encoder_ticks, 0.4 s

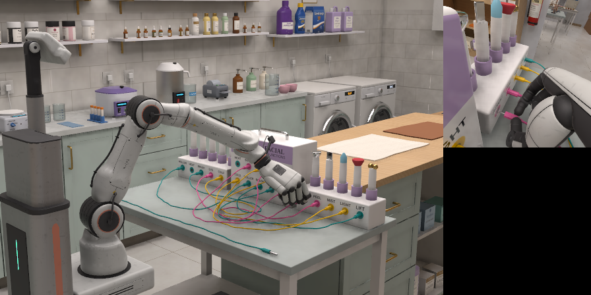R joints 15 20 97 -61 47 102, 716 -270 43, 42 0 -91, 2 -100 1, 0, tips 24 52 155, 26 79 157, 9 63 89, -15 61 79, -31 60 72. Torso joints 309. Base. Camera -1011 -1597 746, 69 69 -22, 70 -71 0
2215,2274,3146,1349,2585,3212,0,24,52,155,26,79,157,9,63,89,-15,61,79,-31,60,72,309,0,0,2048

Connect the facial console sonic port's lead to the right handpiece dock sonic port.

2213,2290,3124,1352,2590,3207,0,26,62,150,28,70,152,9,64,89,-15,62,79,-31,60,72,309,0,0,2048
